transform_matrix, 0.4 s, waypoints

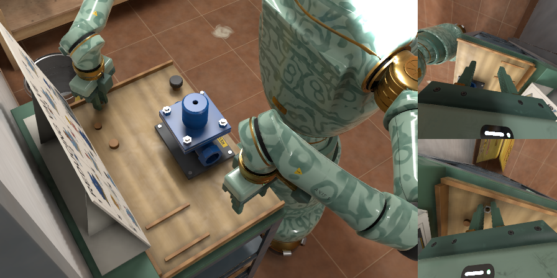R 579 -222 27, -1 0 -100, -87 -50 1, 16. L 466 238 161, 0 1 -100, 100 9 0, 50. Base. Camera 741 456 898, -33 -42 -84, -83 55 4
right matrix: 0.501 -0.865 -0.009 0.579 -0.866 -0.501 -0.003 -0.222 -0.002 0.009 -1.000 0.027; gripper: 0.016
left matrix: -0.087 0.996 -0.002 0.466 0.996 0.087 0.011 0.238 0.011 -0.001 -1.000 0.161; gripper: 0.050
base: 0.000 0.000 0.000

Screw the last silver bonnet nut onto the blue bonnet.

right matrix: 0.624 -0.781 -0.008 0.559 -0.781 -0.624 -0.003 -0.202 -0.003 0.009 -1.000 0.065; gripper: 0.000
